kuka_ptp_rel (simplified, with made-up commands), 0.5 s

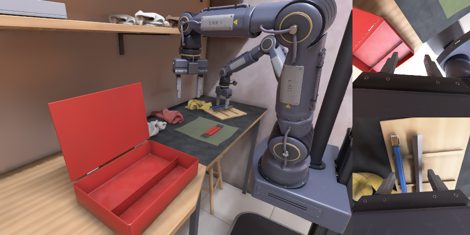R joints 11 35 -14 81 -13 58 101, 505 -401 47, 0 0 -100, -90 44 0, 74. L joints 0 5 11 89 -21 89 -33, 399 249 283, 1 0 -100, -71 -71 -1, 60. Torso joints 441. Base. Camera 57 845 471, 51 -77 -38, -83 -56 2

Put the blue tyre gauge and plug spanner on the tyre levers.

R: PTP_REL {A1 0.29, A2 0.72, A3 -0.04, A4 0.46, A5 0.13, A6 -1.41, A7 -0.04}
